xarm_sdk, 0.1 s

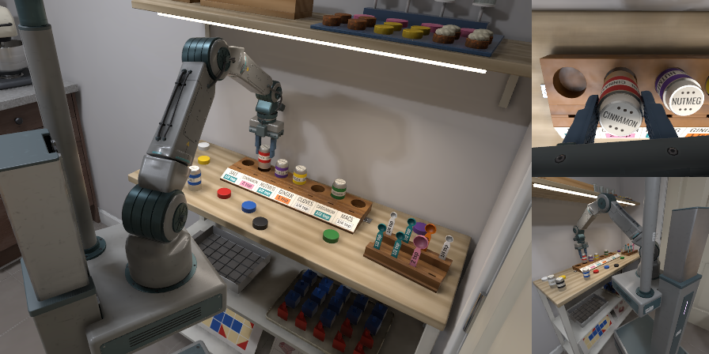R 554 310 939, 1 0 -100, 48 -88 1, 44. Base. Camera -134 -684 1544, 50 71 -50, 84 -55 6
arm.set_servo_cartesian([553.8, 309.9, 938.9, 179.6, -0.6, 28.7])
arm.set_gripper_position(338)
base.move(0.0, 0.0, 0.0)

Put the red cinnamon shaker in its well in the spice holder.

arm.set_servo_cartesian([553.9, 310.1, 934.7, 179.6, -0.6, 28.7])
arm.set_gripper_position(261)
base.move(0.1, 0.0, 0.0)
